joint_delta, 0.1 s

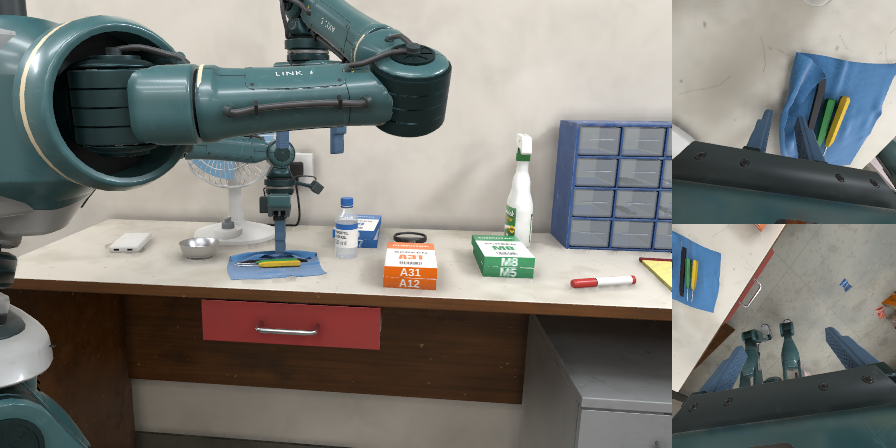R joints 92 43 -63 114 -76 115 -105, 380 -172 395, 0 0 -100, 0 -100 0, 110. L joints 75 16 -82 48 83 -84 -13, 592 144 131, -7 -8 -99, -69 -72 10, 32. Torso joints 374. Base. Camera -247 -827 469, 71 67 -22, 69 -72 1

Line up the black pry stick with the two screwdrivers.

L516520491558495493541500 B500500500
